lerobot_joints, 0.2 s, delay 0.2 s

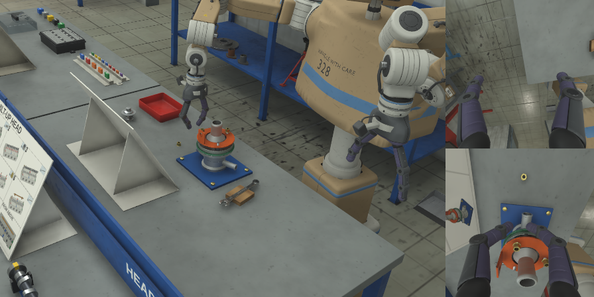R joints 102 37 -114 97 -72 7 -42, 408 -295 133, 1 0 -100, -98 -20 -1, 22, tips 0 -20 146, 0 19 147. L joints -24 147 24 90 -76 50 -149, 372 427 382, 0 0 -100, 0 -100 0, 126, tips 0 75 146, 0 -74 147. Torso joints 604. Base. Camera 1099 991 961, -45 -72 -53, -86 50 6
{"right_j1.pos": 102.0, "right_j2.pos": 37.1, "right_j3.pos": -114.1, "right_j4.pos": 96.9, "right_j5.pos": -71.6, "right_j6.pos": 6.8, "right_j7.pos": -42.4, "right_grip.pos": 17, "right_thumb_x.pos": 0.0, "right_thumb_y.pos": -19.8, "right_thumb_z.pos": 146.3, "right_index_x.pos": 0.0, "right_index_y.pos": 18.9, "right_index_z.pos": 146.8, "left_j1.pos": -23.8, "left_j2.pos": 146.5, "left_j3.pos": 24.1, "left_j4.pos": 89.5, "left_j5.pos": -75.6, "left_j6.pos": 49.7, "left_j7.pos": -149.0, "left_grip.pos": 100, "left_thumb_x.pos": 0.0, "left_thumb_y.pos": 74.5, "left_thumb_z.pos": 146.0, "left_index_x.pos": 0.0, "left_index_y.pos": -74.1, "left_index_z.pos": 146.5, "t1.pos": 604.3, "forward.pos": 0.0, "left.pos": 0.0, "turn_left.pos": 0.0}

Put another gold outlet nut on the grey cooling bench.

{"right_j1.pos": 106.6, "right_j2.pos": 29.9, "right_j3.pos": -115.8, "right_j4.pos": 99.8, "right_j5.pos": -70.1, "right_j6.pos": 11.0, "right_j7.pos": -23.0, "right_grip.pos": 18, "right_thumb_x.pos": 0.0, "right_thumb_y.pos": -19.6, "right_thumb_z.pos": 146.3, "right_index_x.pos": 0.0, "right_index_y.pos": 18.8, "right_index_z.pos": 146.7, "left_j1.pos": -23.8, "left_j2.pos": 146.6, "left_j3.pos": 24.1, "left_j4.pos": 89.4, "left_j5.pos": -75.6, "left_j6.pos": 49.7, "left_j7.pos": -149.1, "left_grip.pos": 100, "left_thumb_x.pos": 0.0, "left_thumb_y.pos": 74.5, "left_thumb_z.pos": 146.0, "left_index_x.pos": 0.0, "left_index_y.pos": -74.1, "left_index_z.pos": 146.5, "t1.pos": 603.9, "forward.pos": -0.1, "left.pos": 0.1, "turn_left.pos": 0.0}
